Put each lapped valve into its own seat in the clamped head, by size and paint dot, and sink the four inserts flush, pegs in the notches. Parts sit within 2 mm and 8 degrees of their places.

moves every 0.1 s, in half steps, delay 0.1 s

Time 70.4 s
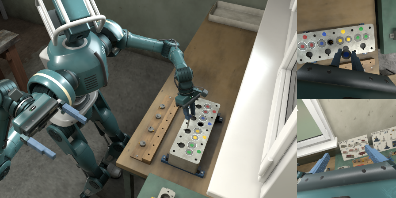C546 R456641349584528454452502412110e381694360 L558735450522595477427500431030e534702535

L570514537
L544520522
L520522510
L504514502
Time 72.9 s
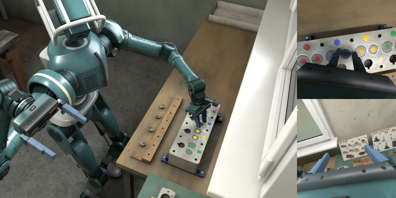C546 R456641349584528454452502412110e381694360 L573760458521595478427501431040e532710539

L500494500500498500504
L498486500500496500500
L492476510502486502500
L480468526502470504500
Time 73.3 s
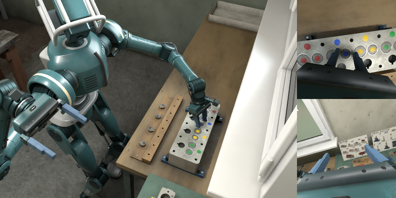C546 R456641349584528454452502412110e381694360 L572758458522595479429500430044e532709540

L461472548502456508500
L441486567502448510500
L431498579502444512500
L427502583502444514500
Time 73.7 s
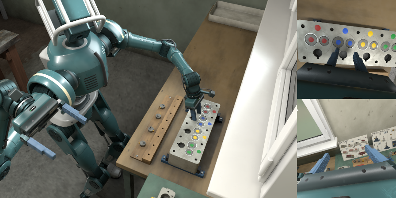C546 R456641349584528454452502412110e381694360 L565753467522596486451499413044e531709547

L427502585504444514500
L425504585504444514500
L425504585502444512500
L425502583502444512500
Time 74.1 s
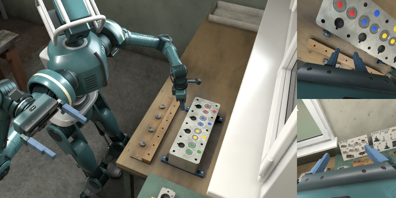C546 R456641349584528454452502412110e381694360 L550753484518598495489497401044e527711560

L427510581502442514500
L429524575502438516500
L439544565500438514500
L455564547498440514500
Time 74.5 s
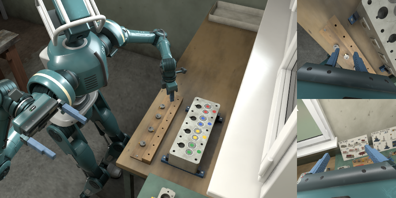C546 R456641349584528454452502412110e381694360 L535755501510599501531498405044e520711574

L472574530498446512500
L486574514496456510500
L496562506496468506500
L498542502498480502500
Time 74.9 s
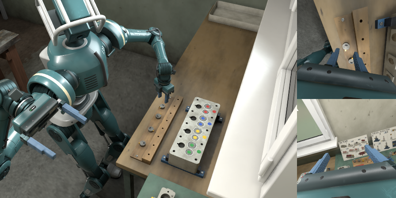C546 R456641349584528454452502412110e381694360 L528771508500600501567500426044e513715582

L500522500500490500500
hold
L500502500
hold
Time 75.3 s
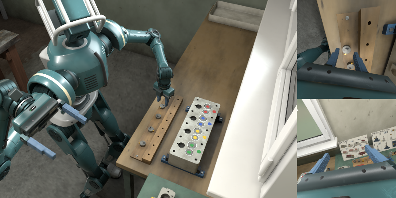C546 R456641349584528454452502412110e381694360 L528776508500600501572501431044e513716582

hold
L500506500500502502493
L500512498
L500520498498504500500
L500526498
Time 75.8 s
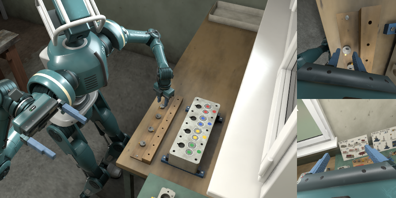C546 R456641349584528454452502412110e381694360 L528777508499600501572501430037e512717581

L500522500
L500516500
hold
hold
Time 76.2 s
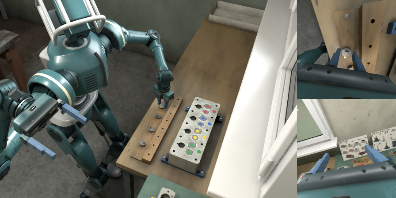C546 R456641349584528454452502412110e381694360 L528782508500600500571500429037e512718581

hold
L500500500500502500493
hold
L500500500500500500493
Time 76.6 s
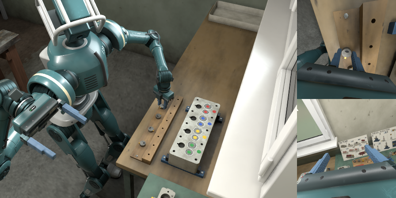C546 R456641349584528454452502412110e381694360 L528782508500600500570500429030e512718581

hold
hold
L500500500500500500493
L500500500500500500504
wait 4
L500488500
L500472500500502500500
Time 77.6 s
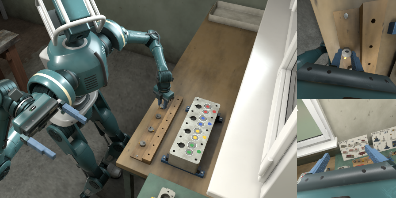C546 R456641349584528454452502412110e381694360 L528781508500600500570500429029e512718581

L500446500500516500500
L504424498500534500500
L516406494500550500500
L532402488500562500500
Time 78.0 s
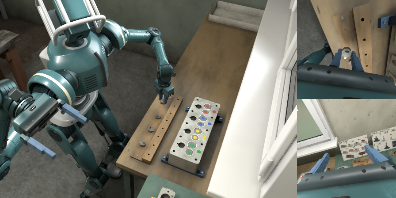C546 R456641349584528454452502412110e381694360 L529766507500600500553500415029e514713582

L558416477502568500500
L582440465502568500500
L598466457500564500500e543488438
L607486453498560500500
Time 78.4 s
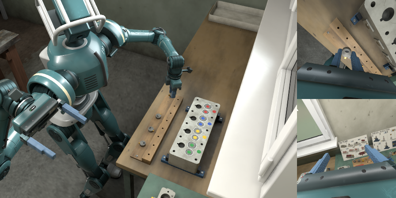C546 R456641349584528454452502412110e381694360 L542753502499600500513501401029e520710575

L611498453500556498500
L609502453500554498500
L598506459500548498500
L582510467498540498500
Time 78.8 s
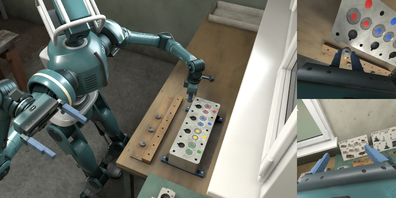C546 R456641349584528454452502412110e381694360 L564752492498600501473500404029e528708560

L552518479498528496500
L526524490500514496500
L510518496500506498500
hold
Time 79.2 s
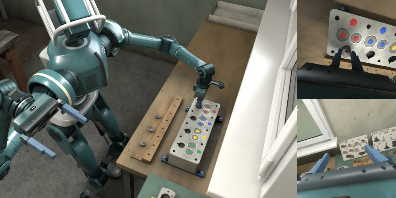C546 R456641349584528454452502412110e381694360 L574756488500600500457500410029e531707550

hold
hold
L498504502498498496500
L496508502496498492500
L498508502
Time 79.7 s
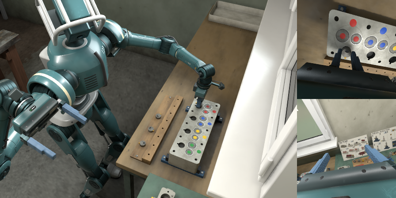C546 R456641349584528454452502412110e381694360 L574756488501600500457500410029e531708551

L500506500
L500504500
L500504500
L500506500
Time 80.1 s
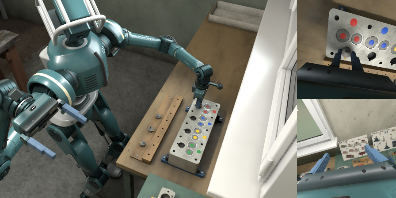C546 R456641349584528454452502412110e381694360 L573758489503600498457500410029e530709553

L500508500
L500510500
L500510500
L500508500
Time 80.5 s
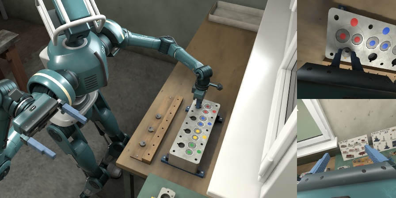C546 R456641349584528454452502412110e381694360 L574760489503600498457500409029e530709552

hold
hold
hold
L500500500500500500510
hold
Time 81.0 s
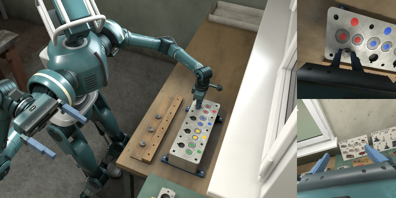C546 R456641349584528454452502412110e381694360 L574760489503600498457500410029e530710552

hold
hold
L498494500500502500505
L498484500500508500500
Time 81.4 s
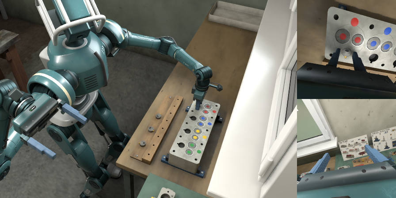C546 R456641349584528454452502412110e381694360 L574760489503600499457500410039e530710552

L490474500502520500500
L476466502502538500500
L452470501502554500500
L422482503502566500500
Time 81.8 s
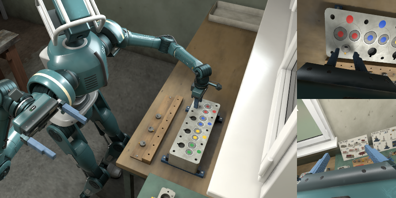C546 R456641349584528454452502412110e381694360 L571756489503600499444501417044e530708554

L398496503502572502500
L392500503502574502500
L392502501502576502500
L392504503504576502500
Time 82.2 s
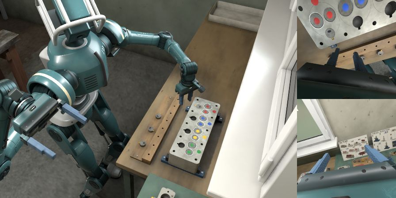C546 R456641349584528454452502412110e381694360 L552753489502600499411502454044e528707561

L398510503504574502500
L408520503502574502500
L422538501502574502500
L440556501502574502500
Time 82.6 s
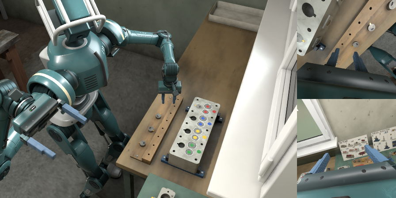C546 R456641349584528454452502412110e381694360 L531755490502600500400502507044e526708565

L460570500500570504500
L480576500500560504500
L492568500500546502500
L498548498500530500500
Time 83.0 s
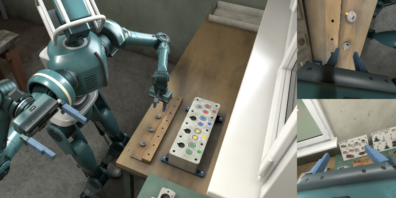C546 R456641349584528454452502412110e381694360 L522771490500600500418500557044e524714565

L500526498500516500500
hold
hold
hold
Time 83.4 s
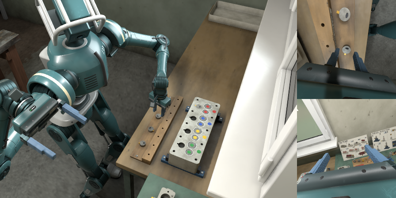C546 R456641349584528454452502412110e381694360 L522776490500600501425500566044e524715565

L500504502500502500493
L500510500500506500500
L500518500500508500500
L500524500500510500500
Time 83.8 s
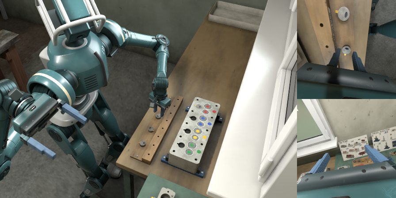C546 R456641349584528454452502412110e381694360 L522777490500600500426500568037e524715565

L500524502
L500518500
hold
L500502500
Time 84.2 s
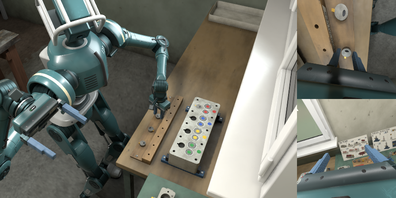C546 R456641349584528454452502412110e381694360 L522781490500600501429499570037e523717564

hold
L500500500500500500493
hold
hold
L500500500500500500493
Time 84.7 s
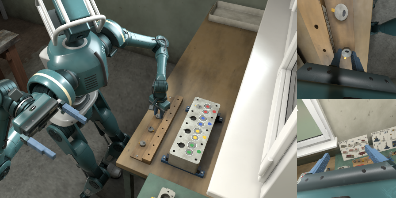C546 R456641349584528454452502412110e381694360 L522782490500600501429500570030e523717564

hold
L500500500500500500493
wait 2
L500490500
L500478500500498500500
L500458500500482500500
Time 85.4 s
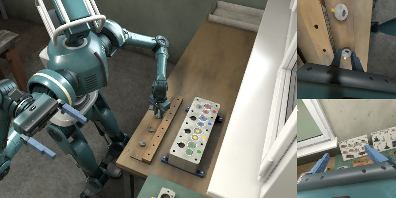C546 R456641349584528454452502412110e381694360 L522781490500600501429499570029e523717564

L502442500500462500500
L506428498500446500500
L510422494500436500500
L518426490500430500500
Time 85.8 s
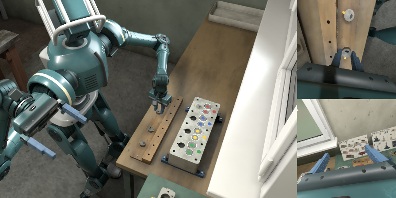C546 R456641349584528454452502412110e381694360 L523770490500600500414500552029e524714565

L528438484500430500500
L540452478502430500500
L550462475502430500500
L560474469500430498500
